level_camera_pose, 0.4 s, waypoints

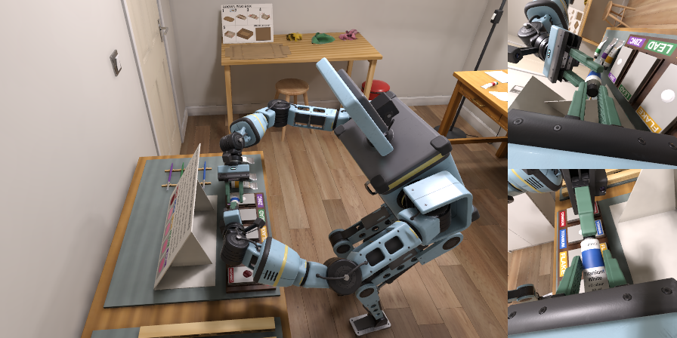R -76 830 860, 5 62 -78, -100 0 -7, 33. L -76 822 810, -6 21 98, 16 97 -19, 18. Base. Camera 972, -1 63 78, 100 1 0
R481707465505562422400500493033 L481706453494521598516597481018 B500500500

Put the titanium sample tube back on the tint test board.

R481707465505562422400500493031 L481705451494521598516597481028
